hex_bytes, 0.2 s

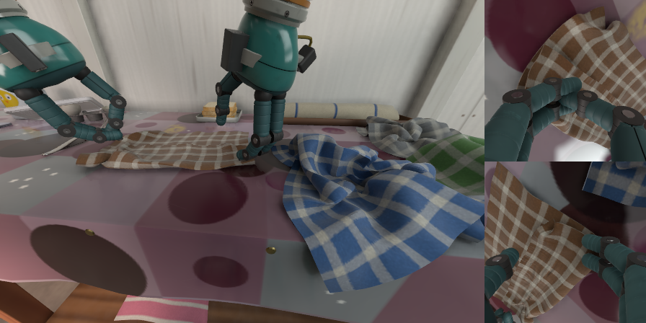R -4 90 242, -22 93 30, 56 37 -74, 67, tips 0 -58 145, 12 25 148, -12 26 148. L -217 91 255, 28 93 24, 70 -37 61, 0, tips 0 1 136, 12 8 139, -12 7 139. Base. Head 6 29. Camera 926, 0 48 88, 100 0 0

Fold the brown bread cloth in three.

8337897B473C84593292B80088B8058008008008008008008388627B98BC8576C7A5B8008307F98007E17F78007E17FD800800800800800
